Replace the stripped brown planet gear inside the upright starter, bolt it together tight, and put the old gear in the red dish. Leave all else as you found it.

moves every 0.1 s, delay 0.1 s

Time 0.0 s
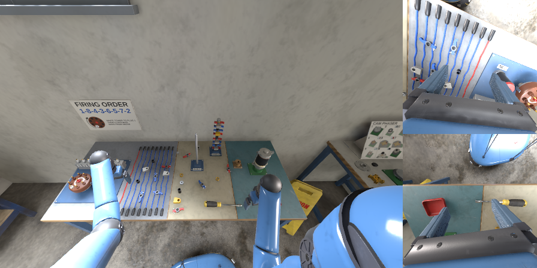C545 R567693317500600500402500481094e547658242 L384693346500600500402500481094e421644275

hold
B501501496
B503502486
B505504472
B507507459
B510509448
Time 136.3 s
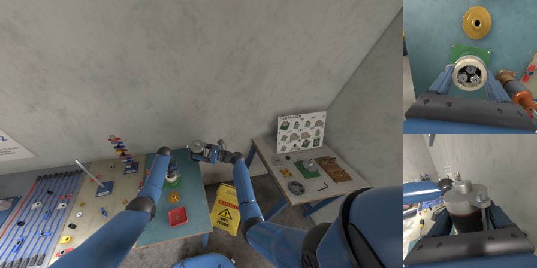C545 R489659378406509532532500595075e548654279 L449713369500600500402500481071e446636291

hold
hold
hold
hold
hold
L500495499
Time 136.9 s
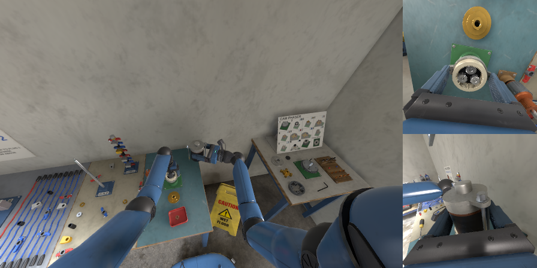C545 R490659378406509532532500595075e548654279 L449714369500600499402500481088e446636291

L500488499
L501483496501500500462
L502480490
L504486479
L506497468
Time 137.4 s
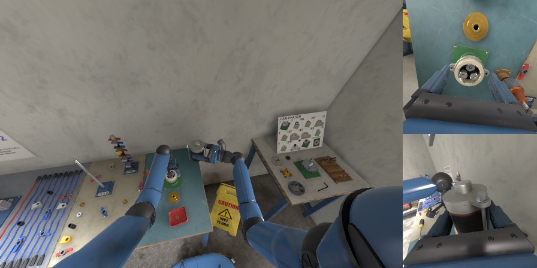C545 R490659378406509532532500595075e548654279 L450707366500600501402500481088e446639287

L508510462
L508519461
L507525464
L506530469
L505530476
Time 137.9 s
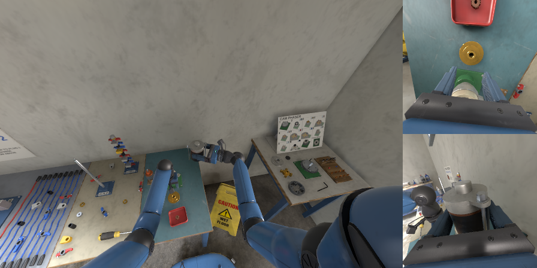C545 R490658378406509532532500595075e548654279 L453714349500600500402500481058e447650269

L503526485
L501518493
L500510497
L500504499
hold
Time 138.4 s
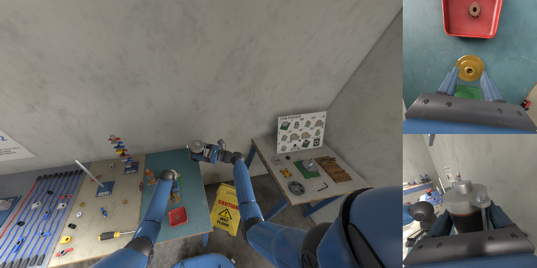C545 R490659378406509532532500595075e548654279 L455727342500600500402500481050e447652263

hold
L500504499
L500510499
L500512499
L500510499
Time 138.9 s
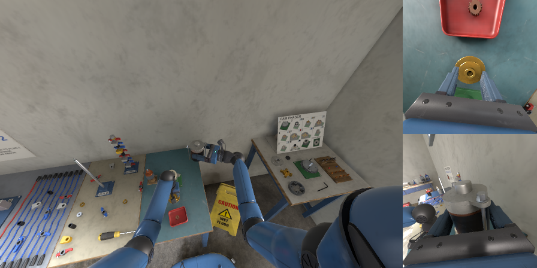C545 R490659378406509532532500595075e548654279 L455730342500600500402500481050e447652264

L500505499
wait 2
L500499499500500500460
L500499499500500500460
L500499499500500500460
L500499499
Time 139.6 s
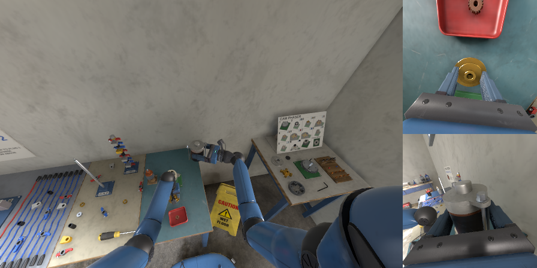C545 R490659378406509532532500595075e548654279 L455732342500600500402500481050e447652265

hold
L500499499500500500463
hold
hold
hold
hold
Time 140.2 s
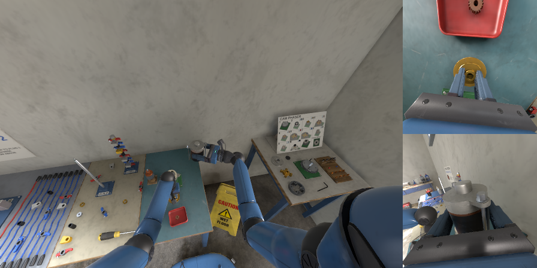C545 R490659378406509532532500595075e548654279 L455732342500600500402500481025e447652265

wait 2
L500496499
L500491499
L500479500
L500467500
L499457502
L499453505
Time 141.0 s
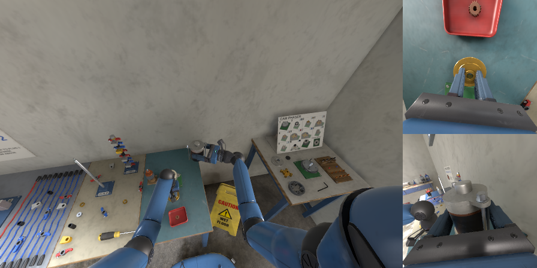C545 R490659378406509532532500595075e548654279 L455726342500600500402500481025e447652263

L498453510
L497455516
L495463526
L493474534
L492491539
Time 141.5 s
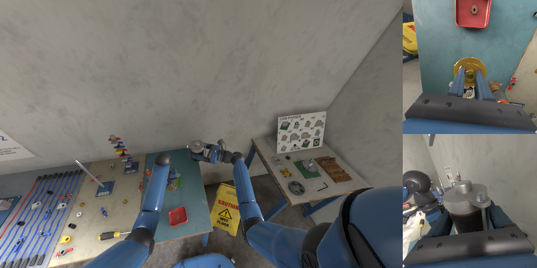C545 R490658378406509532532500595075e548654279 L454702349500600500402500481025e447649271

L492507540
L494516530
L496519517
L498518506
L500515500
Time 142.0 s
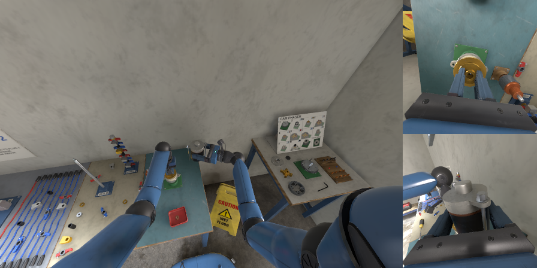C545 R490659378406509532532500595075e548654278 L450704368500600499402500481025e446638289

L501508498
hold
hold
hold
L500500499500499499515
hold
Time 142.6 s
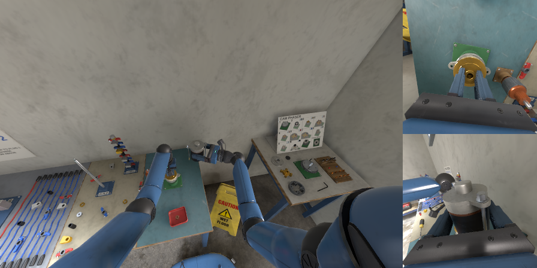C545 R490659378406509532532500595075e548654279 L449709369500600500402500481025e446637290

L500500498501500500500
hold
L500498499500500500500
L500493499
L498488499500500500510
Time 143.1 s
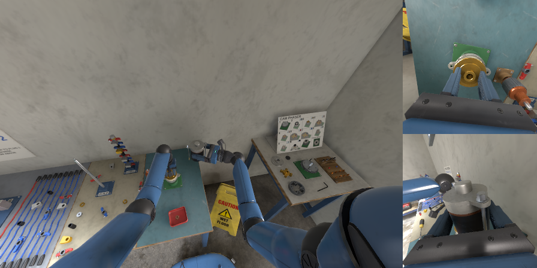C545 R490659378406509532532500595075e548654279 L450709369500600500402500481040e446637290

L490482499
L479476500
L468475501
L460478502
L455483503
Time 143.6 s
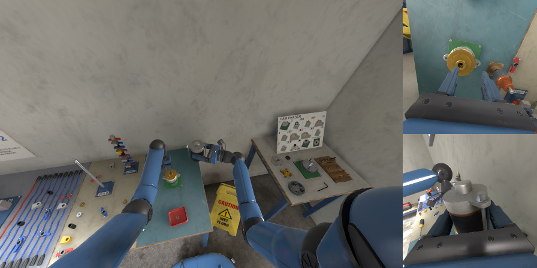C545 R489659378406509532532500595075e548654279 L443700369500600500402500481050e442637289

L454489503
L456501502
L461512502
L474522501
L486527500
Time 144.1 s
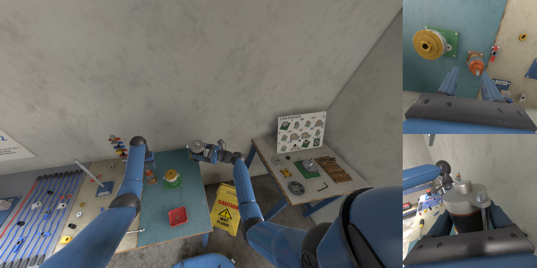C545 R490659378406509532532500595075e548654279 L417697372501600500402501481050e432633293

L495522498
L499513498
L501509499
L501507499
L500503499
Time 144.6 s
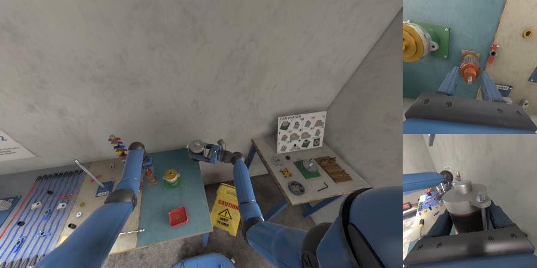C545 R489659378406509532532500595075e548654279 L413708372500600500402500481050e429630296

L500500499
hold
hold
L500499498500500500460
L500499498500500500460
L500498499500500500460
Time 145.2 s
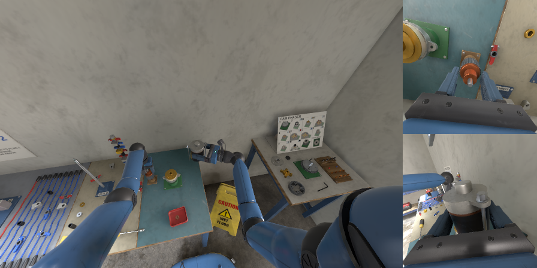C545 R490659378406509532532500595075e548654279 L413709372500600500402500481050e429629296

L500498499501500500460
L500499499501500500473
hold
L500495499500500500500
L500488499
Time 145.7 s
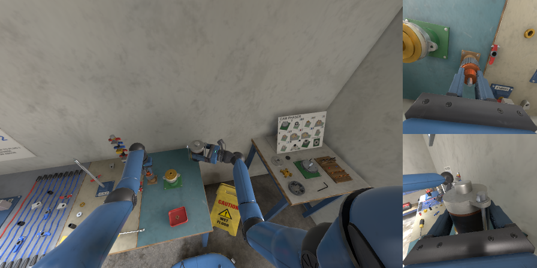C545 R490659378406509532532500595075e548654279 L413709372500600500402500481027e429630296

L500478499
L500471499
L506467498
L515466497
L525468497
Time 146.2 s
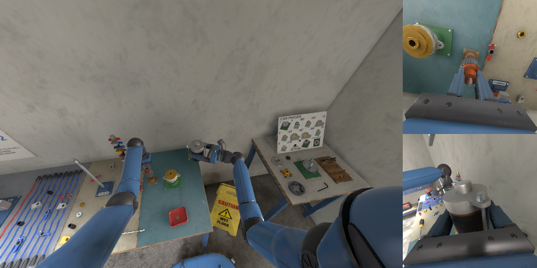C545 R490659378406509532532500595075e549654278 L415698372500600500402500481027e431632293

L534472496
L539473496
L542474495
L542476494
L542479495
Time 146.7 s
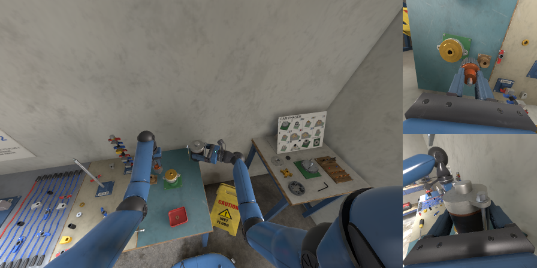C545 R490659378406509532532500595075e549654278 L434685370500600500402500481027e439636290

L537485495
L528493496
L517503497
L507512497
L501516497
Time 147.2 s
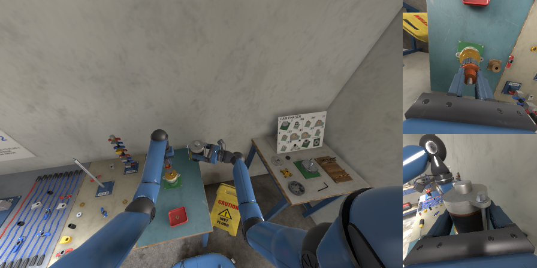C545 R489659378406509532532500595075e548654278 L449683369500600500402500481027e446637290

L499513498
L500508499
L500505498
L501502497
hold
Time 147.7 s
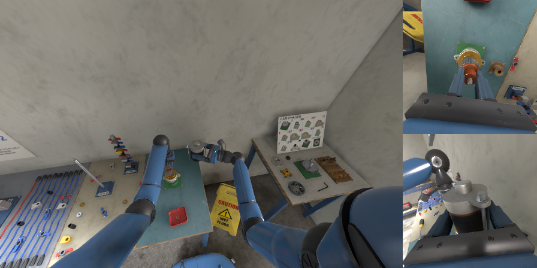C545 R490659378406509532532500595075e549654278 L449691369500600500402500481027e446638289

hold
hold
L500500498500500500517
hold
hold
hold
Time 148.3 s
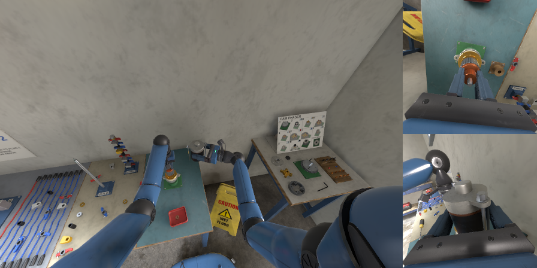C545 R489659378406509532532500595075e548654279 L449691369500600500402500481030e446638289

hold
hold
R499495498 L500498499
R493491497500501501500 L500493498
R486488496 L499486498500500500506
